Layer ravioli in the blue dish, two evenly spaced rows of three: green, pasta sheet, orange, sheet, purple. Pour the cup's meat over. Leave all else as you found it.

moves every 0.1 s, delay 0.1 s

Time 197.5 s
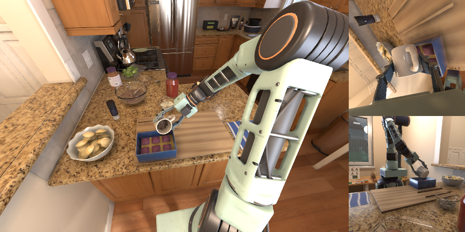C543 R485621362429569488570571499076e548516305

R497502499513488506500
R497500500513488507500
R497500500512489509500
R496500499512490510500
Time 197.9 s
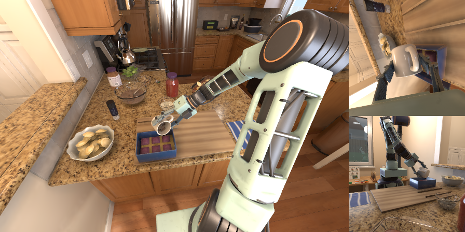C543 R483622362425565488561575525076e552519308

R496500499512490510500
R496500499512491510500
R497500499511492510500
R498500498509494509500
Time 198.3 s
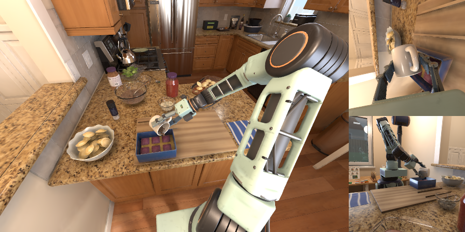C543 R481623362418555486544577547076e559524311

R498500497508495508500
R499500496507496507500
R499499496506497507500
R499499497505497506500
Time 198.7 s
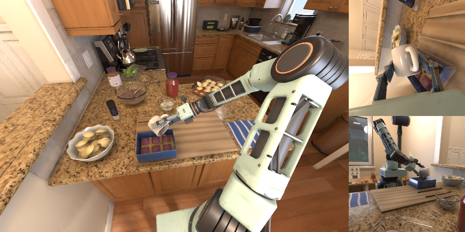C543 R481623360413547485530574560076e566529313

R497500497504497505500
R493500497503498504500
R490500496503499504500
R489500496503499503500
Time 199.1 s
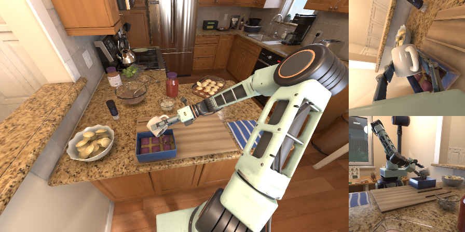C543 R479623359410540485521573565076e570533315

R489500496503498503500
R489500496503498503500
R490500496503499504500
R491499496503499504500
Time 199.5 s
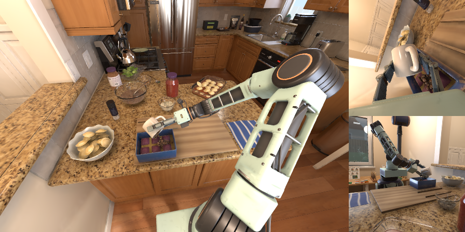C543 R474623357408537484516570569076e571536317

R491499497502499503500
R490499497502499503500
R490499496503499503500
R490499496503499504500
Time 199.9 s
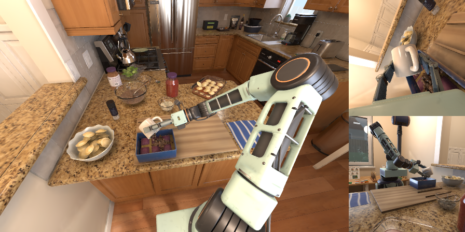C543 R470623356407533484512568572076e572539318

R490499497503499504500
R490499497503499504500
R490499496502499503500
R491498496503500504500
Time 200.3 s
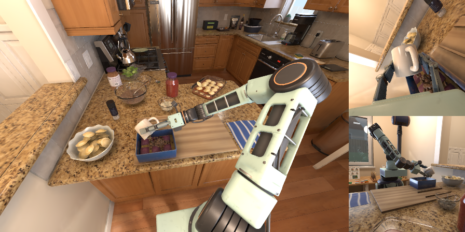C543 R465623354405528484507566575076e574542320

R492498497503500505500
R496498497504499506500
R498498497505499506500
R500496497505499506500
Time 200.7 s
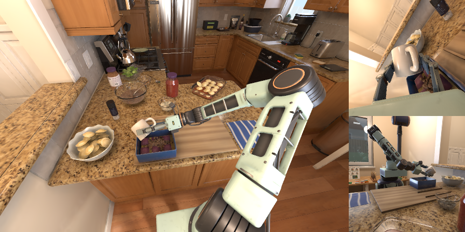C543 R462622353404522484501562578076e576547322

R501494497504499506500
R502493498504499506500
R502492498504499505500
R501494499502499503500
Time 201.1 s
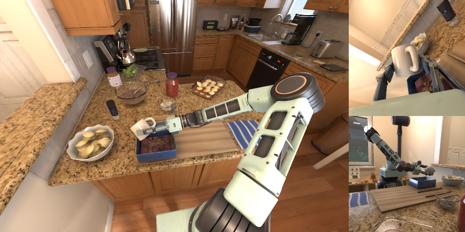C543 R462620352402515484495557582076e580552322

hold
R500500500500500501500
hold
hold
